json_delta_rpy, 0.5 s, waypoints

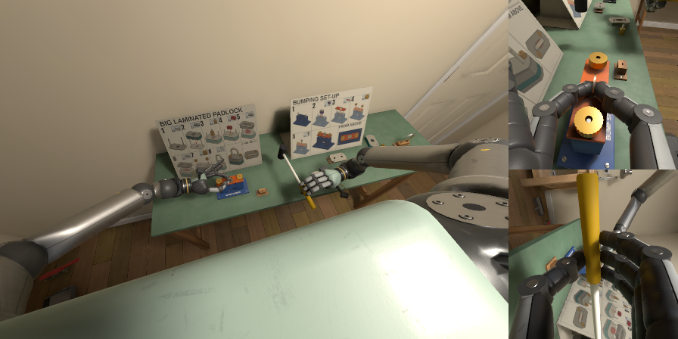R 332 -296 984, -12 99 -9, -1 9 100, 12, tips 0 -16 145, 23 14 146, 0 13 147, -23 13 147. L 483 -2 952, 6 -95 -31, -100 -6 -3, 0, tips 0 9 144, 23 -89 140, 0 -6 146, -23 -89 140. Base. Head -16 58. Camera 120 -21 1600, 50 -15 -85, -28 -96 0

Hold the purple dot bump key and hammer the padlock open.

{"right": {"position": {"x": 107.0, "y": -18.5, "z": -25.9}, "rotation": {"roll": -1.3, "pitch": 6.5, "yaw": -3.2}, "grip": 0.00, "thumb": {"thumb_x": 0.0, "thumb_y": 22.6, "thumb_z": -10.4}, "index": {"index_x": 0.0, "index_y": -12.0, "index_z": -4.4}, "middle": {"middle_x": 0.0, "middle_y": -13.4, "middle_z": -5.2}, "ring": {"ring_x": 0.0, "ring_y": -11.1, "ring_z": -4.2}}, "left": {"position": {"x": -0.1, "y": 0.4, "z": 0.2}, "rotation": {"roll": -0.1, "pitch": 0.0, "yaw": -0.1}, "thumb": {"thumb_x": 0.0, "thumb_y": -4.9, "thumb_z": -2.3}, "index": {"index_x": 0.0, "index_y": -1.0, "index_z": -0.1}, "middle": {"middle_x": 0.0, "middle_y": 9.6, "middle_z": -4.6}, "ring": {"ring_x": 0.0, "ring_y": -0.2, "ring_z": 0.1}}, "head": {"pan": 0.1, "tilt": -0.1}}
